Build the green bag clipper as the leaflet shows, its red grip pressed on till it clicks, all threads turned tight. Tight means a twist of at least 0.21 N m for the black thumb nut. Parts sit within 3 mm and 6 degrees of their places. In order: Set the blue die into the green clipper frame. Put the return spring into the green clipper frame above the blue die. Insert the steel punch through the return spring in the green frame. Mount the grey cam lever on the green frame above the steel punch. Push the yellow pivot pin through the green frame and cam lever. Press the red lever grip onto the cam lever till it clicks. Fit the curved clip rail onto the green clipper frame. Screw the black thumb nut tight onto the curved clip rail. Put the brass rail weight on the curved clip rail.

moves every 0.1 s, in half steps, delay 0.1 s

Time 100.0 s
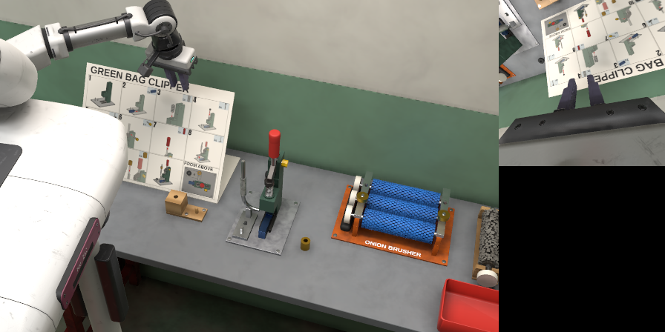C543 R459744586511596525408500539022e371694534

B503467533
B503473527
B502481519
B501489511
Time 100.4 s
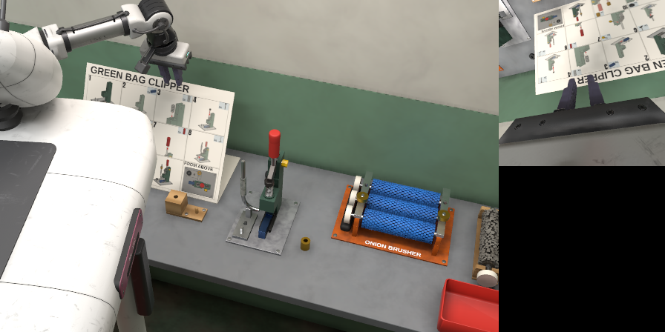C543 R455744590509596526405500531022e372694530

hold
hold
hold
R510504498500508502527 B500499500
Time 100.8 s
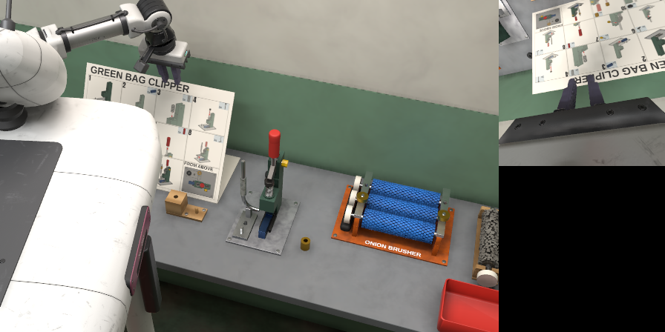C543 R454744590508596526404500530022e372694529

R524508497501520504500
R540508494504540507500
R546504494504558511500e524506515
R549500491507568513500
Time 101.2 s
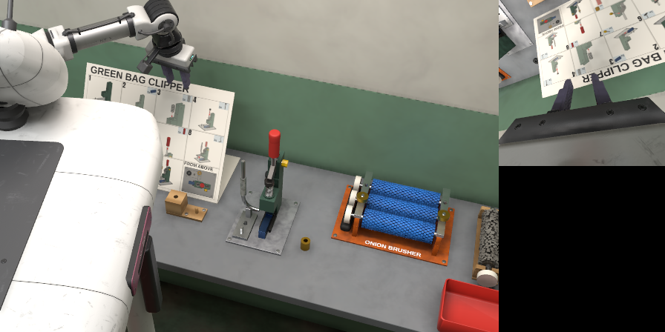C543 R460745589510596525412497547043e374696531

R549498491507570513500
R547498492507572513500
R545498492507572513500e528506515
R543498493509572512500e527504513
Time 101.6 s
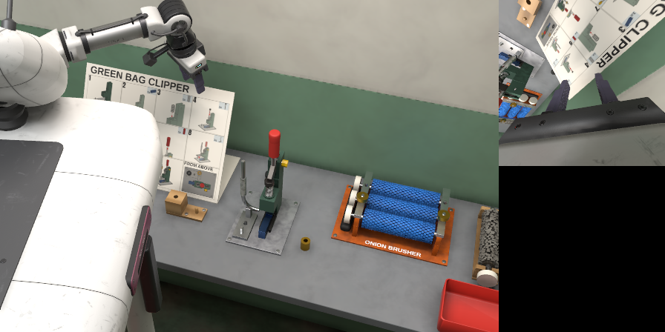C543 R469744588513596524445487583049e380698534

R545498490509572514500e527504513
R543500491511572514500e528510515
R543502491511572514500e527508513
R541504489511572512500e525508511
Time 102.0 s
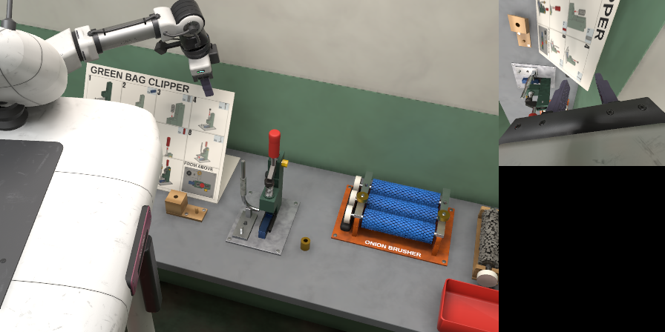C543 R478744586516596523493477597049e385699537

R543504489511572514500
R542506487511572514500
R542510487511572514500
R540512487511572514500e527510511
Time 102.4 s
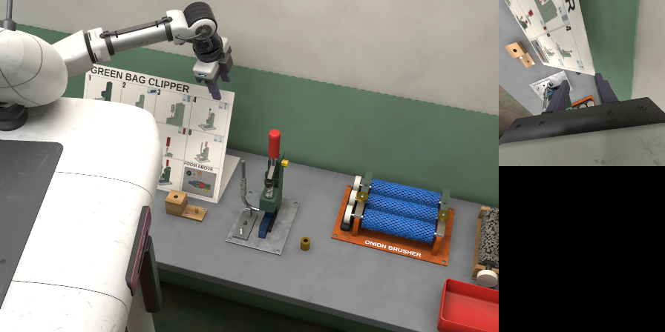C543 R487745583518596522542472586049e391701539

R542514487511570514500e528506508
R543516489513570514500e531508510
R543518491513572512500e531514510
R544522495513572512500e531516510
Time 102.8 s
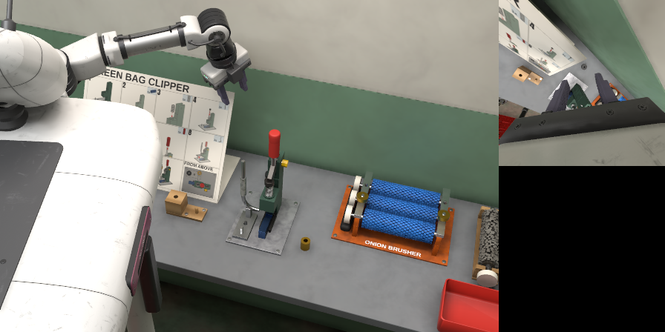C543 R495748581520596521580472553049e397703541

R544526497513572514500e537518510
R545532499515570513500e537518510
R545536499515570513500e537518508
R543542501515572513500e537524508
